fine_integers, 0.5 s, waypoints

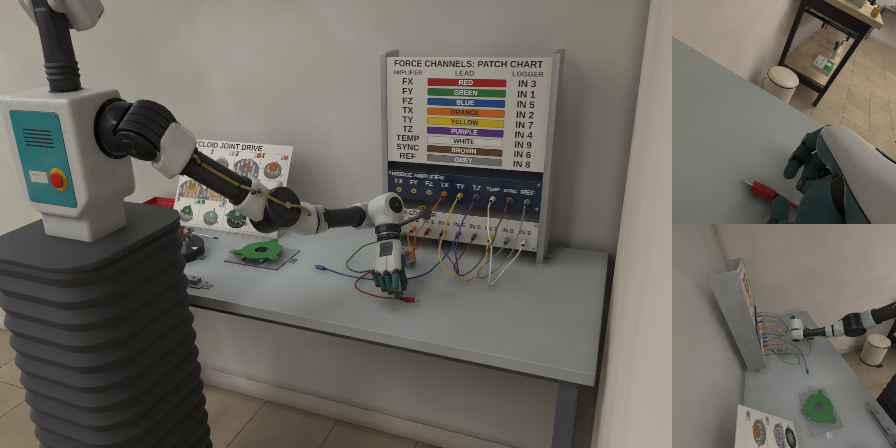R 341 -615 18, 2 -26 -97, -99 -10 0, 9, tips 18 30 107, 18 65 108, 7 44 75, -10 40 66, -21 39 59. Base. Camera -926 -1054 736, 84 41 -36, 42 -91 -5
34081,-61471,1830,21906,-19795,2828,942,1764,2974,10663,1774,6467,10777,654,4366,7453,-993,4009,6579,-2131,3888,5933,0,0,0

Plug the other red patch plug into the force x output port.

34195,-61490,-435,21960,-19730,2834,1000,1760,2969,10663,1771,6450,10777,653,4371,7469,-1000,4006,6590,-2100,3891,5933,-5,-12,-1
